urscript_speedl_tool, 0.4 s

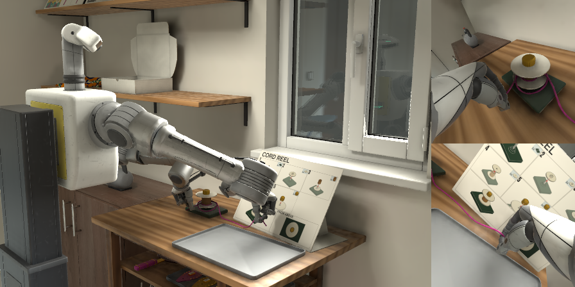R 162 608 1684, 0 100 0, 66 0 75, 0, tips 19 45 122, 20 55 123, 7 48 67, -11 47 60. L -105 639 1926, 30 94 15, 43 1 -90, 0, tips 19 -45 123, 20 -56 124, 7 -49 68, -11 -47 60. Base. Camera 673, 0 19 98, 100 1 0

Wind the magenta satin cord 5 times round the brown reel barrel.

speedl(in_tool([0.000, 0.000, 0.000, 0.00, 0.00, 0.00]), a=5) # right
rq_move(255) # right
set_thumb([0.000, 0.000, 0.000]) # right
set_index([0.000, 0.000, 0.000]) # right
set_middle([0.000, 0.000, 0.000]) # right
set_ring([0.000, 0.000, 0.000]) # right
speedl(in_tool([0.034, 0.031, 0.009, 0.00, 0.17, -0.01]), a=5) # left
rq_move(255) # left
set_thumb([0.000, 0.000, 0.000]) # left
set_index([0.000, 0.000, 0.000]) # left
set_middle([0.000, 0.000, 0.000]) # left
set_ring([0.000, 0.000, 0.000]) # left
set_base([0.000, 0.000, 0.000])
